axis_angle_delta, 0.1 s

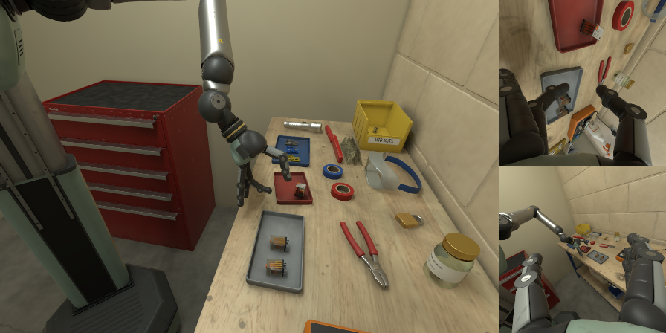R 576 -50 455, -14 99 -7, 97 13 -19, 126, tips 0 -75 145, 23 74 147, 0 74 147, -23 74 147. L 429 553 99, 56 37 -74, 43 63 65, 41, tips 0 30 145, 23 -100 131, 0 -29 147, -23 -103 129. Camera 800 240 463, -70 45 -55, 54 84 -1

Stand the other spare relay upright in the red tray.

right position: 0.0 -0.1 0.0; rotation: 0.63 -0.63 -0.45 0.1
left position: 1.1 -1.9 -0.1; rotation: 0.68 0.42 -0.61 23.1; gripper: 4.2; thumb: 0.0 0.0 0.0; index: 0.0 -0.3 -0.3; middle: 0.0 0.0 0.0; ring: 0.0 0.0 -0.1
